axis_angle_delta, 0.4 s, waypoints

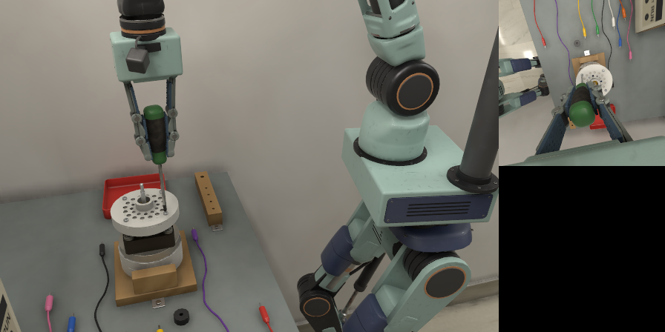R 489 143 297, 0 1 -100, 96 27 0, 26. Base. Camera 385 810 642, -6 -86 -51, -100 7 0

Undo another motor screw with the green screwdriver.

position: 0.2 0.0 0.0; rotation: 0.00 0.01 -1.00 52.2; gripper: 0.0
base: 0.0 0.0 0.0
